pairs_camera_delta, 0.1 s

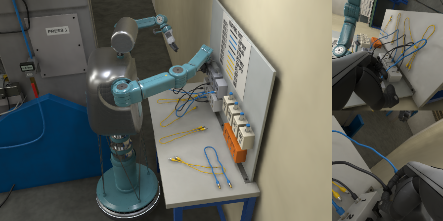R 236 -248 2022, 26 73 64, -26 -58 77, 1, tips 19 35 106, 18 58 107, 7 45 63. L 71 -402 2127, 51 63 58, -14 -60 78, 12, tips 17 -28 106, 17 -66 108, 7 -44 74. Base. Camera 1245, -2 -79 -61

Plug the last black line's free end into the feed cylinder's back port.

R: position x=-1 y=+0 z=+0 rotation rx=+0.0 ry=-0.1 rz=+0.0 grip=-1 thumb thumb_x=-1 thumb_y=+8 thumb_z=-4 index index_x=+1 index_y=-8 index_z=-4 middle middle_x=+0 middle_y=+0 middle_z=-1 | L: position x=+0 y=+0 z=+0 grip=+1 thumb thumb_x=+0 thumb_y=+0 thumb_z=+0 middle middle_x=+0 middle_y=+0 middle_z=+0 | base forward=+0 left=+0 turn_left=+0.0
